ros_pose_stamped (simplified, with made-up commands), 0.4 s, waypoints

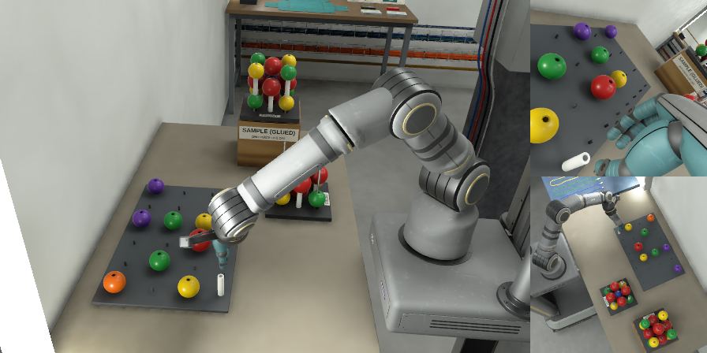R 493 91 106, 0 0 -100, 19 -98 0, 23, tips 12 21 105, 18 57 105, 3 57 105. Base. Camera 396 811 747, 3 -85 -53, -100 -6 4
pose: {position: {x: 0.4934, y: 0.0909, z: 0.1062}, orientation: {x: 0.996, y: 0.093, z: -0.001, w: 0.001}}
gripper: {position: 0.0228}
thumb: {thumb_x: 0.0124, thumb_y: 0.0214, thumb_z: 0.1047}
index: {index_x: 0.0181, index_y: 0.0567, index_z: 0.1054}
middle: {middle_x: 0.0035, middle_y: 0.0570, middle_z: 0.1054}
base: {forward: 0.0000, left: 0.0000, turn_left: 0.000}

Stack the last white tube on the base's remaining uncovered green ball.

pose: {position: {x: 0.4938, y: 0.0899, z: 0.0689}, orientation: {x: 0.996, y: 0.093, z: -0.001, w: 0.001}}
gripper: {position: 0.0225}
thumb: {thumb_x: 0.0126, thumb_y: 0.0214, thumb_z: 0.1050}
index: {index_x: 0.0181, index_y: 0.0568, index_z: 0.1053}
middle: {middle_x: 0.0035, middle_y: 0.0570, middle_z: 0.1055}
base: {forward: 0.0000, left: 0.0001, turn_left: 0.000}
